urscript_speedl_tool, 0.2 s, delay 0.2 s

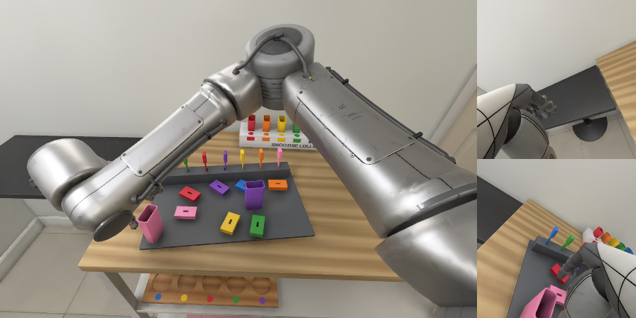R -218 418 340, 0 100 0, 24 0 97, 55, tips 11 2 134, 16 100 135, 7 47 80, -11 43 71. L -492 222 285, 0 100 0, 31 0 -95, 104, tips 9 10 133, 25 -112 135, 7 -113 135, -11 -113 131. Base. Head -18 39. Camera 1349, 0 63 77, 100 0 0

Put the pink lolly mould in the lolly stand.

speedl(in_tool([-0.004, -0.001, 0.080, 0.00, 0.00, 0.00]), a=5) # right
rq_move(142) # right
set_thumb([0.006, 0.039, 0.000]) # right
set_index([0.000, -0.036, 0.000]) # right
set_middle([0.000, 0.000, 0.000]) # right
set_ring([0.000, 0.000, 0.000]) # right
speedl(in_tool([0.000, 0.000, 0.000, 0.00, 0.00, 0.00]), a=5) # left
rq_move(0) # left
set_thumb([0.000, 0.000, 0.000]) # left
set_index([0.000, 0.000, 0.000]) # left
set_middle([0.000, 0.000, 0.000]) # left
set_ring([0.000, 0.000, 0.000]) # left
set_base([0.000, 0.000, 0.00])
set_head([0.00, 0.00])
